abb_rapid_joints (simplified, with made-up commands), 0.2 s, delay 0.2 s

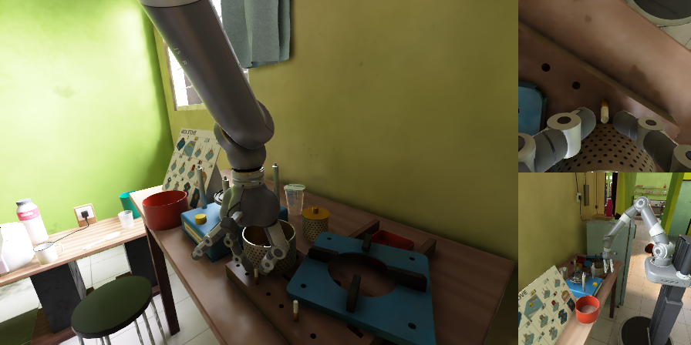R joints 47 37 34 119 -46 41 -110, 504 -143 86, 0 0 -100, -37 93 0, 16, tips 0 -21 176, 30 125 157, 0 18 178, -30 124 157. Torso joints 924. Base. Camera 233 -449 400, 67 69 -28, 70 -71 -7
MoveAbsJ [47.1,37.1,34.3,118.5,-46.5,40.5,-109.8], v10, fine, tool0;
g_MoveTo 15.5;
Set_thumb [0.0,-20.6,175.8];
Set_index [30.3,124.6,156.9];
Set_middle [0.0,18.2,178.1];
Set_ring [-30.3,124.4,157.1];
Set_torso [924.5];
Set_base [0.0,0.0,0.0];

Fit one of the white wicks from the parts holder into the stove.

MoveAbsJ [46.3,38.2,33.2,118.5,-47.2,39.2,-108.4], v30, fine, tool0;
g_MoveTo 14.5;
Set_thumb [0.0,-18.7,175.7];
Set_index [30.3,124.9,157.4];
Set_middle [0.0,16.2,178.0];
Set_ring [-30.3,124.3,157.2];
Set_base [0.1,0.0,0.0];
